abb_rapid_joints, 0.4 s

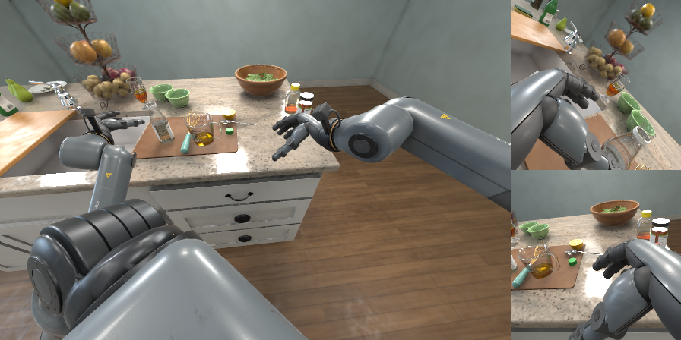R joints 82 37 -64 100 -99 39 -115, 432 229 197, -31 64 -71, 86 51 8, 88, tips 17 -6 124, 28 99 125, 6 99 125, -17 99 121. L joints -35 16 58 131 18 -45 105, 243 711 171, 92 30 -27, 31 -95 1, 88, tips 17 6 123, 28 -99 125, 6 -99 125, -17 -99 121. Torso joints 634. Camera 112 50 476, 53 43 -73, 63 -78 0
T_ROB_R: MoveAbsJ [82.5,37.2,-64.2,99.6,-98.6,38.6,-114.8], vmax, fine, tool0;
T_ROB_R: g_MoveTo 87.9;
T_ROB_R: Set_thumb [17.1,-5.6,123.6];
T_ROB_R: Set_index [28.3,98.8,124.6];
T_ROB_R: Set_middle [5.6,98.9,124.6];
T_ROB_R: Set_ring [-17.3,98.8,120.7];
T_ROB_L: MoveAbsJ [-35.0,15.9,57.9,131.5,17.7,-45.3,104.6], vmax, fine, tool0;
T_ROB_L: g_MoveTo 88.0;
T_ROB_L: Set_thumb [17.1,5.8,123.5];
T_ROB_L: Set_index [28.3,-98.8,124.9];
T_ROB_L: Set_middle [5.6,-98.6,124.8];
T_ROB_L: Set_ring [-17.3,-98.8,120.7];
Set_torso [634.1];

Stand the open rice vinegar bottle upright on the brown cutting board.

Stop;
